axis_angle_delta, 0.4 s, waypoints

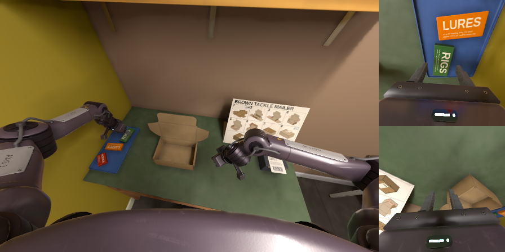R 408 -132 152, 36 15 -92, -54 84 -8, 36. L 596 460 66, 21 -2 -98, 22 98 3, 72. Base. Head 2 52. Camera 131 4 759, 61 2 -79, 4 -100 0

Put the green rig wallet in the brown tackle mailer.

right position: 0.0 0.0 0.0
left position: 0.7 0.1 -4.1; rotation: 0.26 -0.04 -0.96 3.8; gripper: 6.9
base: 0.0 0.0 0.0
head: 0.1 0.0
